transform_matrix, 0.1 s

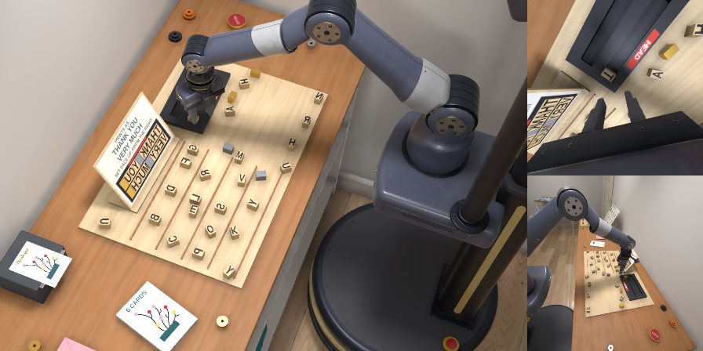R 634 102 83, 0 0 -100, -56 -83 0, 36. Base. Camera 114 1168 1617, 17 -52 -84, -93 -37 4
matrix: 0.831 -0.557 0.003 0.634 -0.557 -0.831 0.000 0.102 0.003 -0.002 -1.000 0.083; gripper: 0.036
base: 0.000 0.000 0.000

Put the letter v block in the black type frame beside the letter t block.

matrix: 0.979 -0.203 0.001 0.621 -0.203 -0.979 0.000 0.111 0.001 -0.001 -1.000 0.085
